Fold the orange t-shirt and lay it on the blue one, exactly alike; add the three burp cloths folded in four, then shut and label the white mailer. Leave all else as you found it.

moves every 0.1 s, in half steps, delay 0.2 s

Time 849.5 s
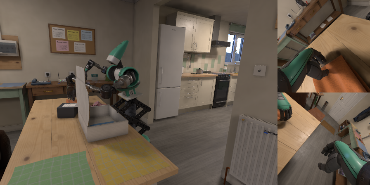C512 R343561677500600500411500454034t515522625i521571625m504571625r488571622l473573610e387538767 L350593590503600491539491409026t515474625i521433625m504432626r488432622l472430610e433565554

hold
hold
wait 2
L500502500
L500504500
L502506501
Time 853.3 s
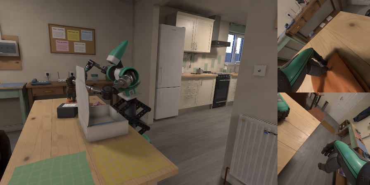C512 R343561677500600500411500454034t515522625i521571625m504571625r488571622l473573610e387538767 L351596588503600491539491409000t516463625i522450626m508450626r488453622l473451609e435567553

hold
L503496499
L503484499503500499500
L501476498504498500500
L499470497
L502468497503500502500
L502466497
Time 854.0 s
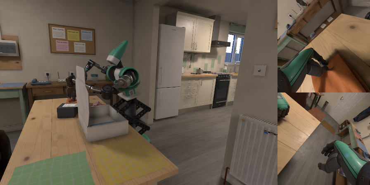C512 R343561677500600500411500454034t515522625i521571625m504571625r488571622l473573610e387538767 L352593588503600493540493409000t516463625i522450626m508450626r488453622l473451609e435566553

L503466495504500500500
L504464493
L506464490502498501500
L507462488502498501500
L508462486502498501500
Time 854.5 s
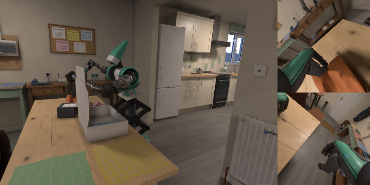C512 R343561677500600500411500454034t515522625i521571625m504571625r488571622l473573610e387538767 L352584587502600496540496409000t516463625i522450626m508450626r488453622l473451609e435563552

L508462484503498502500
L510462483504498500500
L511460481503498499500
L511460481502498501500
L511460481502498501500
